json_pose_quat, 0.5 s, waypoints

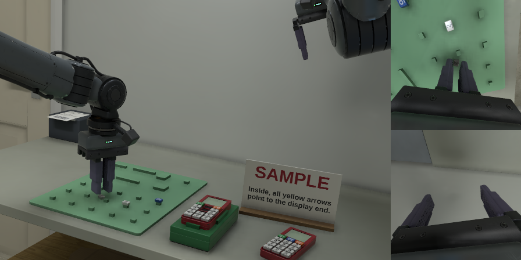R 595 -187 364, 30 -30 -91, -11 93 -34, 94. L 282 202 34, 0 0 -100, -88 48 0, 16. Base. Camera -502 -337 406, 90 38 -24, 40 -91 8
{"right": {"position": [0.595, -0.187, 0.364], "rotation": [0.140, -0.078, 0.973, -0.164], "gripper": 0.094}, "left": {"position": [0.282, 0.202, 0.034], "rotation": [0.001, -0.511, 0.860, 0.000], "gripper": 0.016}, "base": [0.000, 0.000, 0.000]}

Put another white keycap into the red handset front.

{"left": {"position": [0.282, 0.202, 0.022], "rotation": [0.001, -0.511, 0.860, -0.001]}}
